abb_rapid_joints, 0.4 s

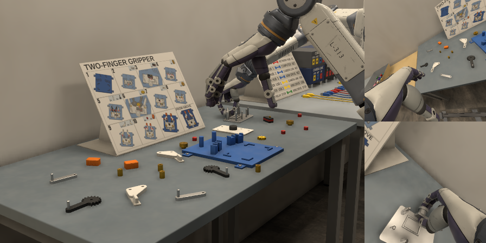R joints 95 62 -121 98 49 -44 72, 596 -372 825, 0 0 -100, 98 -21 0, 23, tips 15 28 124, 23 65 125, 6 65 125, -10 40 60, -21 40 55. L joints -13 58 57 126 75 -103 8, 355 482 1045, 0 0 -100, -100 0 0, 96, tips 15 12 123, 21 -106 124, 4 -106 125, -13 -107 122, -28 -104 102. Torso joints 659. Base. Camera 156 1401 1233, 33 -92 -24, -94 -33 -2
T_ROB_R: MoveAbsJ [94.8,61.6,-120.5,97.7,49.1,-44.4,72.3], vmax, fine, tool0;
T_ROB_R: g_MoveTo 22.7;
T_ROB_R: Set_thumb [15.4,27.8,124.0];
T_ROB_R: Set_index [23.0,65.4,124.9];
T_ROB_R: Set_middle [5.8,65.4,124.7];
T_ROB_R: Set_ring [-9.6,39.9,60.5];
T_ROB_R: Set_little [-21.0,40.1,54.8];
T_ROB_L: MoveAbsJ [-13.3,58.4,57.3,125.8,75.4,-103.3,8.3], vmax, fine, tool0;
T_ROB_L: g_MoveTo 96.0;
T_ROB_L: Set_thumb [15.1,12.0,123.1];
T_ROB_L: Set_index [21.1,-105.7,124.2];
T_ROB_L: Set_middle [4.0,-106.2,125.3];
T_ROB_L: Set_ring [-12.6,-106.9,121.5];
T_ROB_L: Set_little [-28.1,-104.4,102.2];
Set_torso [658.6];
Set_base [0.0,0.0,0.0];

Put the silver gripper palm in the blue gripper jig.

T_ROB_R: MoveAbsJ [95.1,61.7,-120.4,97.9,49.5,-44.8,71.9], vmax, fine, tool0;
T_ROB_R: g_MoveTo 7.7;
T_ROB_R: Set_thumb [17.5,48.7,117.3];
T_ROB_R: Set_index [21.7,54.7,121.8];
T_ROB_R: Set_middle [5.2,54.9,120.8];
T_ROB_R: Set_ring [-9.6,40.0,58.3];
T_ROB_R: Set_little [-21.2,40.9,52.1];
T_ROB_L: MoveAbsJ [-13.3,58.4,57.4,125.8,75.4,-103.4,8.3], vmax, fine, tool0;
Set_base [-0.1,-0.2,0.0];
